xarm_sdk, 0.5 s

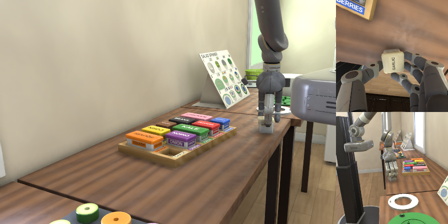R 422 -301 914, 3 -5 -100, 42 -91 6, 51, tips 0 -34 174, 30 36 178, 0 40 179, -30 8 171. Base. Camera -97 770 1220, 68 -70 -24, -72 -69 -2
arm.set_servo_cartesian([421.8, -300.8, 914.1, 176.7, -0.1, 24.9])
arm.set_gripper_position(284)
arm.move_thumb(0.0, -33.8, 173.6)
arm.move_index(30.3, 36.4, 178.4)
arm.move_middle(0.0, 40.3, 179.0)
arm.move_ring(-30.3, 8.1, 171.5)
base.move(0.0, 0.0, 0.0)

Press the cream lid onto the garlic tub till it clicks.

arm.set_servo_cartesian([421.8, -301.0, 914.3, 176.8, 0.1, 25.0])
arm.set_gripper_position(369)
arm.move_thumb(0.0, -45.0, 175.7)
arm.move_index(30.3, 42.6, 178.5)
arm.move_middle(0.0, 45.1, 178.8)
arm.move_ring(-30.3, 34.8, 176.4)
base.move(-0.1, 0.0, 0.0)
